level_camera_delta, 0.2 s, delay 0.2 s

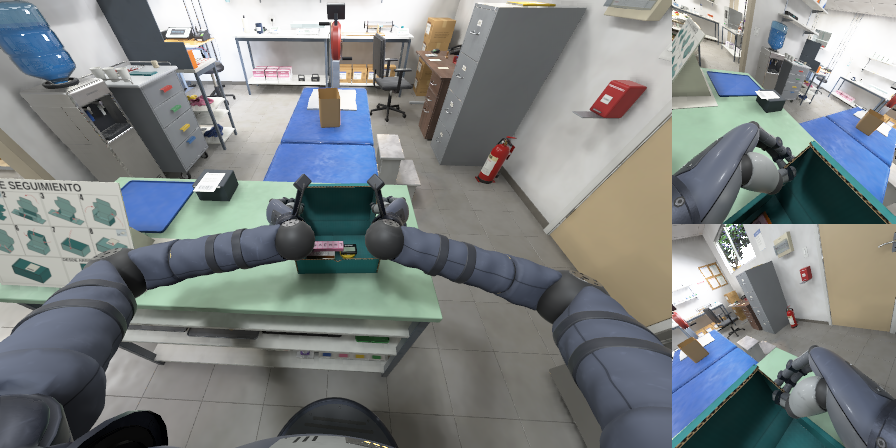R 111 420 466, -35 55 75, 90 0 43, 0, tips 17 39 124, 23 55 125, 6 52 126, -10 42 56, -22 42 51. L -104 421 463, 32 56 76, 92 0 -39, 0, tips 18 -38 124, 25 -55 126, 7 -52 125, -10 -43 56, -22 -42 51. Base. Head 5 47. Camera 599, 0 73 69, 100 0 0

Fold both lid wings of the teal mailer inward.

R495524475521499511500t497512496i499492497m500493497r500501499l500500500 L507523475523502490500t497487495i497510497m499506497r500500500l500500500 B500500500
